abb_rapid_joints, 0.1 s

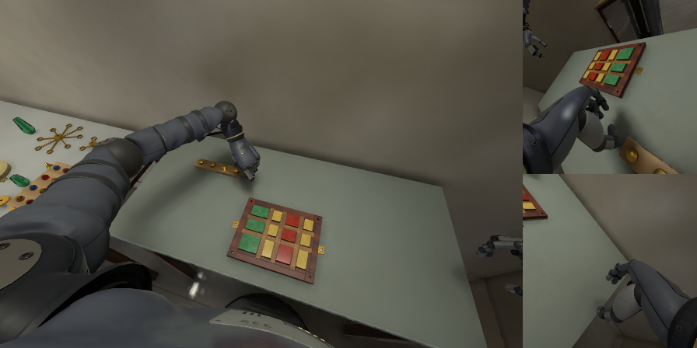R joints 74 111 -93 123 -88 35 168, 358 -443 165, 0 0 -100, 94 35 0, 54, tips 15 12 124, 24 81 126, 6 81 126, -10 40 66, -21 39 59. L joints 60 36 -70 68 104 -90 -101, 515 199 60, -1 0 -100, 61 80 -1, 18, tips 16 -23 106, 17 -69 107, 6 -44 74, -10 -40 66, -21 -39 59. Torso joints 781. Base. Camera 121 21 634, 58 17 -80, 28 -96 0
T_ROB_R: MoveAbsJ [74.1,111.0,-93.1,123.3,-87.7,35.2,168.1], vmax, fine, tool0;
T_ROB_R: g_MoveTo 53.8;
T_ROB_R: Set_thumb [14.8,12.4,124.4];
T_ROB_R: Set_index [23.8,81.1,125.5];
T_ROB_R: Set_middle [6.5,81.4,125.8];
T_ROB_R: Set_ring [-9.5,40.4,66.2];
T_ROB_R: Set_little [-20.9,39.1,59.2];
T_ROB_L: MoveAbsJ [60.3,36.4,-69.7,68.1,104.5,-89.6,-100.8], vmax, fine, tool0;
T_ROB_L: g_MoveTo 17.9;
T_ROB_L: Set_thumb [16.4,-23.2,105.7];
T_ROB_L: Set_index [17.1,-68.6,107.0];
T_ROB_L: Set_middle [6.0,-43.5,74.0];
T_ROB_L: Set_ring [-9.7,-39.9,65.6];
T_ROB_L: Set_little [-21.3,-38.7,59.0];
Set_torso [780.8];
Set_base [0.0,0.0,0.0];

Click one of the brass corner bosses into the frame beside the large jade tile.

T_ROB_R: MoveAbsJ [74.1,111.0,-93.1,123.2,-87.6,35.2,168.0], vmax, fine, tool0;
T_ROB_R: Set_thumb [14.7,12.0,124.4];
T_ROB_R: Set_index [23.8,81.2,125.5];
T_ROB_R: Set_middle [6.5,81.5,125.8];
T_ROB_R: Set_ring [-9.5,40.5,66.4];
T_ROB_R: Set_little [-21.5,39.2,58.8];
T_ROB_L: MoveAbsJ [63.7,31.3,-70.6,52.2,102.4,-96.5,-115.3], vmax, fine, tool0;
T_ROB_L: g_MoveTo 19.4;
T_ROB_L: Set_thumb [16.4,-23.2,106.1];
T_ROB_L: Set_index [16.2,-70.7,107.8];
T_ROB_L: Set_middle [6.0,-43.6,74.7];
T_ROB_L: Set_ring [-9.8,-40.5,66.4];
T_ROB_L: Set_little [-21.1,-38.5,59.4];
